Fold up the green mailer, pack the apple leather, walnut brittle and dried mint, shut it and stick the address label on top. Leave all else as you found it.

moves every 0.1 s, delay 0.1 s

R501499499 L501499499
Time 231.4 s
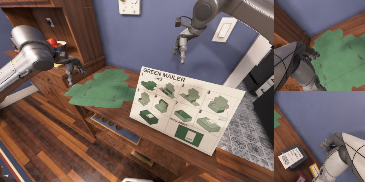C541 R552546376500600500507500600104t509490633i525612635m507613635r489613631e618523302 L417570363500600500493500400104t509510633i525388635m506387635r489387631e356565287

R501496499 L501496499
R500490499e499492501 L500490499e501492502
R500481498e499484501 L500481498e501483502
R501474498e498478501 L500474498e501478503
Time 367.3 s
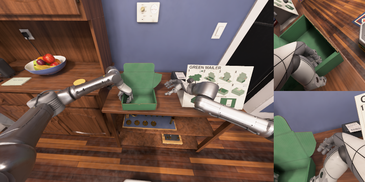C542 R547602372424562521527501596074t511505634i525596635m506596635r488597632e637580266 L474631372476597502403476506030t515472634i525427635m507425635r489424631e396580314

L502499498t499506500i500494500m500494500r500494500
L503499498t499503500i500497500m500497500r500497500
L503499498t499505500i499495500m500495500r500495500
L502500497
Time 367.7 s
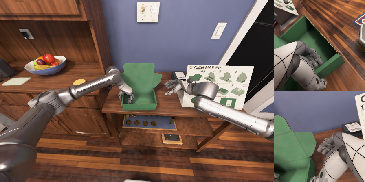C542 R547602372424562521527501596074t511505634i525596635m506596635r488597632e637580266 L475631372476597502403476506041t514477634i525421635m506419635r489418631e396580315

L502500497t499506500i500494500m500494500r500495500
L502500498t500503500i500498500m500497500r500498500
L503499498t499505500i500495500m500495500r500495500
L503499498t499507500i500493500m500494500r500493500
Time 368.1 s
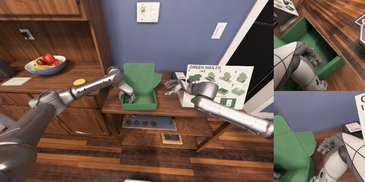C542 R547602372425562521527501596074t511505634i525596635m506596635r488597632e637580266 L476630372476597502403476506051t513482634i525416635m507413635r489414631e397580315

L502500498t498509500i500491500m500491500r500491500
L501502498m500494500
L500507498m500498500r500498500
L498511499
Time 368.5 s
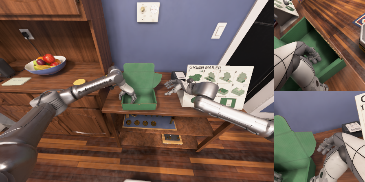C542 R547602372425562521527501596074t511505634i525596635m506596635r488597632e637580266 L477631371476597502403476506069t512491634i525407635m507405635r489405631e398580315

L497514499
L496517499i500498501m500500501
hold
R499502501500500500500 L495516500i500496501
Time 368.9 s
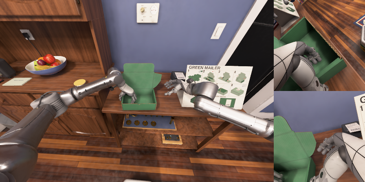C542 R547602372424562521527500596074t511505634i525596635m506596635r488597632e637581267 L477632373478598502403478506067t512492634i525409634m507407634r489405631e397582316

R498502501 Li500495501
L495516499i500494501m499497501
R498502505 Li499493501
R497503521500499500500
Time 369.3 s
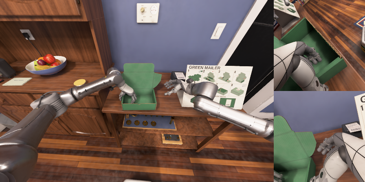C542 R547602373424562521527500596074t511505634i525596635m506596635r488597632e637581268 L478632373480598502402480507067t512492634i525410635m507408635r489405631e397582316

R496505537500498500500 L495516499500499505500i500492501m499496502
R495505545500497500500 Li500491501
R491504539500497500500
R478502521500498500500 Li500490500m499496501
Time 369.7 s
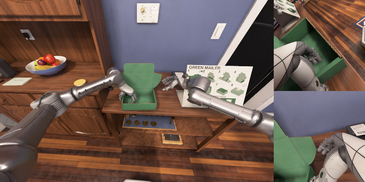C542 R545604388423562518523500597074t511505634i525596635m506596635r488597632e632580277 L478632373480598501402480507067t512492634i525409636m507407635r489405631e397582316

R471502499501499501500e478510523 Lm499495501
R483502478501499504500 Li500489500
R499503466502500507500 Li499489500
R502506462502500509500 Li499489499
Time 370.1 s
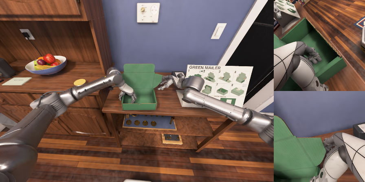C542 R538604385421559517521500598075t511505634i525596635m506597635r488597632e629582281 L478632373480598501402480507068t512492634i525408636m507406635r489405631e398582316

R495509465502500510500
R486509473502499511500m500498500 Li500488499
R480507480501500510500
R474504487501503506500m500497500 Li500487500
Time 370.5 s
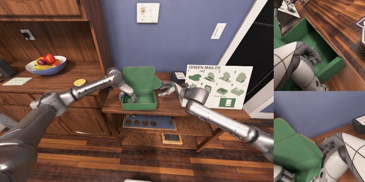C542 R536605373414547519522499598077t511505634i525600635m506597635r488597632e630594268 L477632373480598501402480507068t512492634i525408635m506406635r489405631e397582316

R470501494500506502500i500495500m500499500 Lm499495502
R468500502500507500500i500494501 Li500486500
R470499508500508500500i500494501m500501500
R473499511500509500500i500494501e462518525
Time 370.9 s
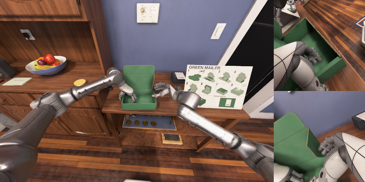C542 R525605372414544528531500595075t511505634i524598635m506596635r488597632e620609268 L477632373480598501402480507069t512492634i525408636m507406635r489405631e397582316

R476500513500509500500i501495500 Li500485499
R479501515500508500500i501497500
R483502517499506500500
R488501516499505500500i501501500
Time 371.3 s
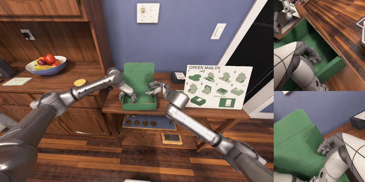C542 R518604377418543538542500591073t511505634i525593635m506596635r488597632e607617274 L477632373480598501402480507069t512492634i525408636m507406635r489405631e397582316

R492502514500504499500i501502500 Li500485499
R496502510500503499500i501503500
R498502507500501500500i500504500 Li500484498
Ri500505500
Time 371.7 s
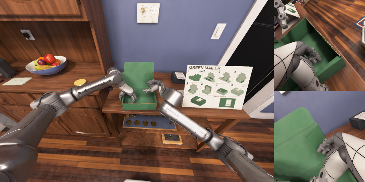C542 R515604383421544543547500588073t511505634i525592636m506596635r488597632e600618278 L477632373480598501402480507070t512492634i525407636m507405635r489405631e398582316

R503502496500498500500i500505500 Lm499497501
R512501479500493500500i500506500 Lm499497502
R522500468500489499500e541481486 Lm499498502
R528499474499489497500
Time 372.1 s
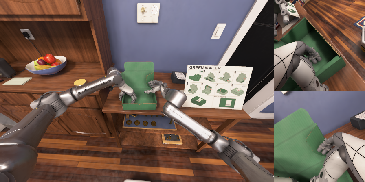C542 R517604379419544539544500590074t511505634i525596636m506597635r488597632e604618276 L478632373480598501402480507070t512492634i525407635m507405635r489405631e398582316

R529498486497491494500i500502499
R528497493497492493500i500500499 Li500484499
R525498495497493494500i500498500 Lm499498502
R515499497
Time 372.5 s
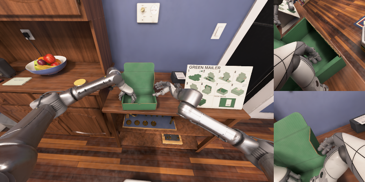C542 R528603371418550528532500595076t511505634i525599635m506597635r488597632e622605270 L477632373480598502402480507070t512492634i525407635m507405635r489405631e397582316

R505501499499498498500 Li500483498
hold
hold
Lm499499502
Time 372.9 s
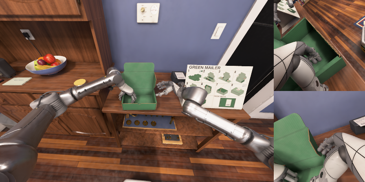C542 R532602371419553524528500596075t511505634i525597635m506597635r488597632e627599270 L477632373480598502402480507069t512492634i525407636m507405635r489405631e397582316

Li500482498
R499503501
R498504502
hold
hold
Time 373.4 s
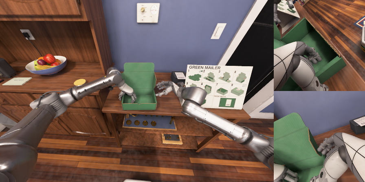C542 R532602371419553524528500596075t511505634i525597635m506597635r488597632e627599270 L477632373480598502402480507069t512492634i525407636m507406635r489405631e397582316

Li500481498
Lm498499502
R505497503500499498500t501504500i500497500m500497500r500497500
R517486508500498493500t501508500i500494500m500493500r500494500
R524476513499497487500t502510500i500491500m500490500r500491500e515445524 Li500481497
R523472517499496483500t502511500i500490500m500489500r500490500e511437529 Lm499500502
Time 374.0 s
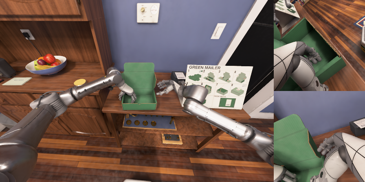C542 R535600372420556523526499596069t512509634i525594636m506594635r488594632e629594271 L477632373480598502402480507069t512492634i525407636m506405635r489405631e397582316

R516470520499496481500t502511501i500489500m500489500r500489500e500439535 Li500480497
R507469521499495480500t500500501i500499500m501500500r500495500
R500468523499495480500t500504500i500497500m500499500r500495500
R495468524499495480500t500499500i500498500m500498500
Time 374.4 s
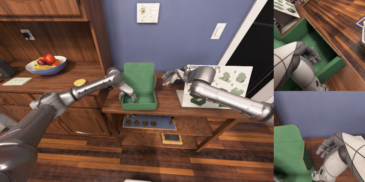C542 R543588380436575518520494598046t514520634i525583636m506582635r488582632e633569281 L477632373480598502402480507070t512492634i525406635m506406635r489405631e397582316

R492469524498495480500t501504500i500495500m500495500
R488470523499496480500t500501500i500499500m500499500
R482473522499496480500t501507499i500497500m500499500
R473478518499495480500t500501500i500499500
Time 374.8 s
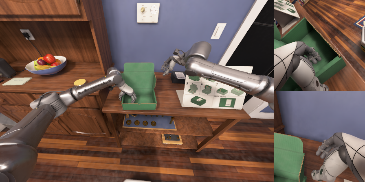C542 R542577388455588512512492599043t514521634i525580636m507580635r489579632e624551294 L477632373480598502402480507070t512492634i525406635m506406635r489405631e397582316

R465486513499495481500t500504499i500497499m500498499 Li501482498
R459495508500496482500t500499500i500499500m500498500
R453501504500497486500t500499500e445492533
R448505501e446497529
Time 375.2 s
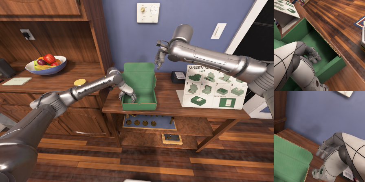C542 R531569395480598509502492600037t514525634i525578635m507579635r489579632e608541308 L477632373480598502402480507070t512492634i525406635m507406635r489405631e397582316

R455506499500500498500
R475504499
Lm498501501
hold
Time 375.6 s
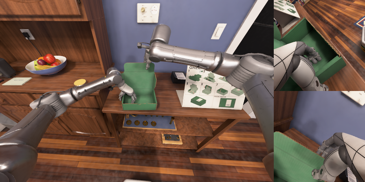C542 R513570395490599508500492600038t514524634i525578636m507578635r489579632e594538315 L478632373480598502402480507071t512492634i525405635m507405635r489405631e398582315

Rt500502500i500496500m500497500r500496500
Rt501504500i500494500m500495500r500494500
Rm500495500r500494500 Li500483498
Rt501504500i500494500m500495500r500494500 Li500484498
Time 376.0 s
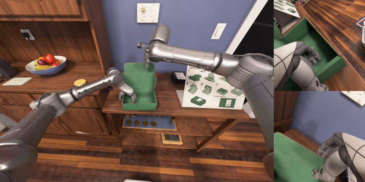C542 R513570395489599509500491600033t514525634i525575636m507575635r489576632e594538315 L477632373480598501402480507070t512492634i525405635m506406635r489405631e397582315

Rt500503500i500494500m500495500r500494500 Lm500501501
Rt500503500i500494500m500495500r500494500
Rt501503500i500494500m500495500r500494500
Rt501504500i500494500m500495500r500494500
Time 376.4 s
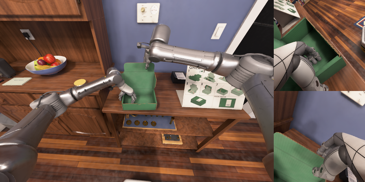C542 R513570395489599509500491600024t515529634i525568636m506570635r489569632e594538315 L477632373480598501402480507070t512492634i525405635m506406635r489405631e397582315

Ri500494500m500495500r500494500 Li500485498
Rt501504501i500494500m500495500r500494500
Rt501504501i500494500m500495500r500494500 Li500485499
Rt501505500i500494499m500495500r500494499 Lm500500501
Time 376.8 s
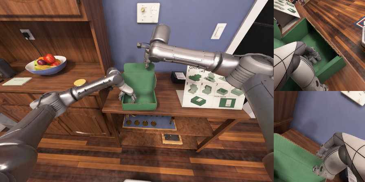C542 R513570395489599509500491600013t516533634i525561636m506564635r489562632e594538315 L477632373480598501402480507070t512492634i525405635m506406635r489405631e398582315

Rt501507500m500495500 Lm501500501
Rt501506500m500495500 Li499485499
Rt500502500m500499500r500499500
Rt500505498i499497499m500500499 Li499486498
